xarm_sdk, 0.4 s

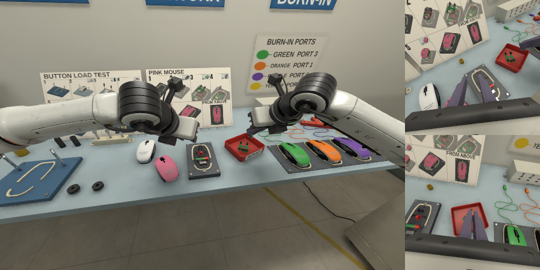R 578 -185 103, 63 10 -77, 15 -99 -1, 6. L 529 49 109, 64 -20 -74, -29 -96 0, 34. Base. Head 0 36. Camera 158 0 392, 81 0 -59, 0 -100 0
right.set_servo_cartesian([578.3, -185.2, 102.9, -179.5, -39.6, 8.4])
right.set_gripper_position(37)
left.set_servo_cartesian([529.5, 49.4, 109.3, 179.6, -42.2, -16.5])
left.set_gripper_position(226)
base.move(0.0, 0.0, 0.0)
head.move(0.0, 36.0)

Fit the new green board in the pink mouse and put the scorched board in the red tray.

right.set_servo_cartesian([578.4, -185.5, 102.9, -179.5, -39.6, 8.4])
right.set_gripper_position(40)
left.set_servo_cartesian([508.5, 145.6, 120.1, 179.9, -41.9, -14.3])
base.move(-0.1, 0.0, 0.0)
head.move(0.0, 35.9)
